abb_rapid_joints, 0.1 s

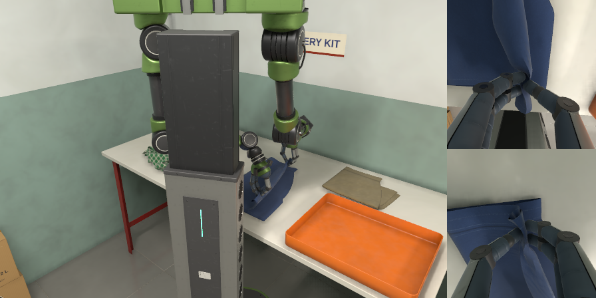R joints 9 13 67 40 -71 98, 562 -234 857, 0 0 -100, -46 -89 0, 1, tips 0 -6 146, 12 13 146, -12 13 147. L joints -66 -7 96 33 -66 120, 185 -145 889, 0 0 -100, -47 -88 0, 0, tips 0 10 144, 12 -3 146, -12 -4 147. Torso joints 790. Base. Camera -1075 -331 1704, 87 24 -43, 25 -97 -2
T_ROB_R: MoveAbsJ [9.5,13.3,67.0,40.2,-70.9,97.8], vmax, fine, tool0;
T_ROB_R: g_MoveTo 1.4;
T_ROB_R: Set_thumb [0.0,-5.7,145.6];
T_ROB_R: Set_index [11.5,12.8,146.4];
T_ROB_R: Set_middle [-11.5,12.8,146.8];
T_ROB_L: MoveAbsJ [-65.8,-7.1,96.3,33.4,-66.1,120.5], vmax, fine, tool0;
T_ROB_L: g_MoveTo 0.0;
T_ROB_L: Set_thumb [0.0,10.2,144.1];
T_ROB_L: Set_index [11.5,-3.1,146.1];
T_ROB_L: Set_middle [-11.5,-4.4,146.5];
Set_torso [790.0];
Set_base [0.0,0.0,0.0];

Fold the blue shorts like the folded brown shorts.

T_ROB_R: MoveAbsJ [10.1,13.8,64.5,40.7,-69.7,95.9], vmax, fine, tool0;
T_ROB_R: g_MoveTo 0.0;
T_ROB_R: Set_thumb [0.0,21.7,128.0];
T_ROB_R: Set_index [11.5,-8.4,136.8];
T_ROB_R: Set_middle [-11.5,-10.1,136.1];
T_ROB_L: MoveAbsJ [-67.4,-5.2,89.9,34.3,-61.3,119.0], vmax, fine, tool0;
T_ROB_L: Set_thumb [0.0,-13.3,131.1];
T_ROB_L: Set_index [11.5,15.5,135.8];
T_ROB_L: Set_middle [-11.5,15.4,135.6];
